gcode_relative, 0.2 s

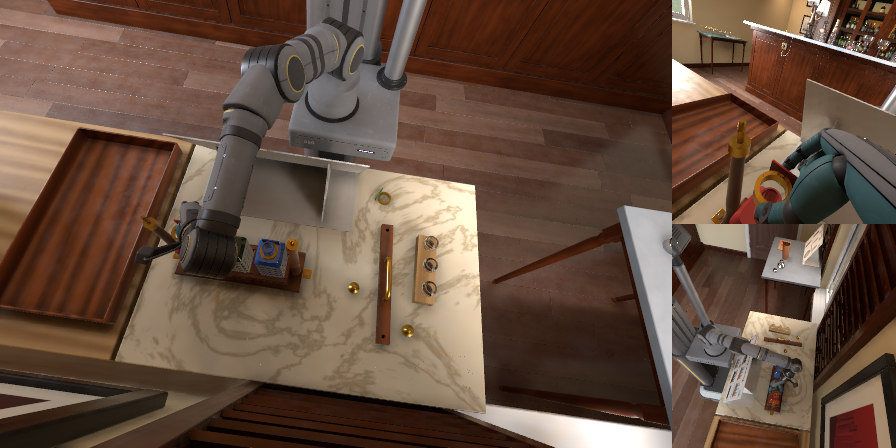R 512 -241 200, 11 -47 -87, -97 -22 -1, 22, tips 13 14 104, 12 62 105, 6 37 53. Base. Camera 705 44 802, -39 2 -92, -13 99 8

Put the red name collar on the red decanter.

G91 G1 X-0.1 Y0.2 Z-2.4 A0.4 B0.5 C-1.0 S7.0
